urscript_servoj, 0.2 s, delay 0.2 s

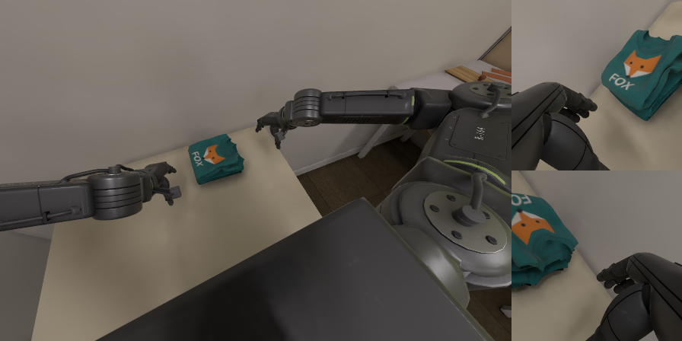R joints 84 77 -97 129 50 -52 51, 465 -250 167, 5 1 -100, 96 26 6, 81, tips 13 -11 103, 18 89 104, 3 89 106, -11 90 102, -23 88 86. L joints 107 40 -122 137 40 -66 98, 424 80 167, 5 -1 -100, -97 25 -5, 81, tips 13 10 103, 18 -88 105, 3 -90 106, -10 -90 102, -24 -88 86. Torso joints 692. Base. Camera 116 -32 599, 48 -24 -84, -44 -90 0
servoj([1.4616, 1.3356, -1.6844, 2.2506, 0.8786, -0.9019, 0.8846]) # right
rq_move(0) # right
set_thumb([0.013, -0.011, 0.103]) # right
set_index([0.018, 0.089, 0.104]) # right
set_middle([0.003, 0.089, 0.106]) # right
set_ring([-0.011, 0.090, 0.102]) # right
set_little([-0.023, 0.088, 0.086]) # right
servoj([1.8595, 0.6912, -2.1248, 2.3828, 0.6935, -1.1501, 1.7182]) # left
rq_move(0) # left
set_thumb([0.013, 0.010, 0.103]) # left
set_index([0.018, -0.088, 0.105]) # left
set_middle([0.003, -0.090, 0.106]) # left
set_ring([-0.010, -0.090, 0.102]) # left
set_little([-0.024, -0.088, 0.086]) # left
set_torso([0.692])
set_base([0.000, 0.000, 0.0000])

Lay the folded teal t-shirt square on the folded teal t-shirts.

halt
